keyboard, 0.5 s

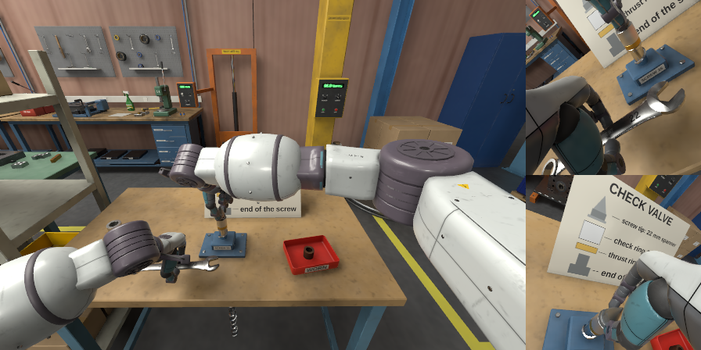R -140 432 557, 0 100 0, 41 0 91, 8, tips 18 38 152, 24 77 155, 8 56 78. L -256 539 419, -5 100 2, 6 2 -100, 6, tips 25 -39 132, 26 -77 135, 9 -55 79. Base. Camera 591, 0 47 88, 100 0 0

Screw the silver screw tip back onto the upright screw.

R> z11 thumb 1 -11 1 index -1 11 1 middle 0 -1 5 L> x6
